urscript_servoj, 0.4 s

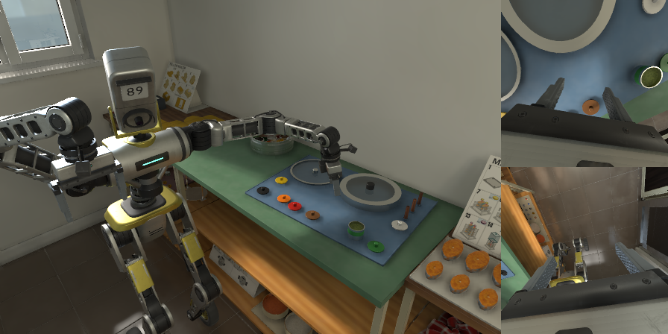R joints -22 140 50 87 -44 104 -145, 386 -254 1203, 0 0 -100, 0 -100 0, 110. L joints 84 76 -78 80 -101 90 53, 452 541 932, 12 14 -98, 77 -64 0, 72. Torso joints 357. Base. Camera 1099 -385 1641, -68 55 -49, 64 76 -4
servoj([-0.3902, 2.4467, 0.8779, 1.5207, -0.7658, 1.8200, -2.5283]) # right
rq_move(0) # right
servoj([1.4727, 1.3297, -1.3584, 1.3877, -1.7654, 1.5693, 0.9177]) # left
rq_move(87) # left
set_torso([0.357])
set_base([0.000, 0.000, 0.0000])

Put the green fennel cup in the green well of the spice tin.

servoj([-0.3901, 2.4492, 0.8789, 1.5135, -0.7640, 1.8255, -2.5302]) # right
servoj([1.5272, 1.0181, -1.4069, 1.0673, -1.7943, 1.4957, 0.6931]) # left
set_torso([0.354])
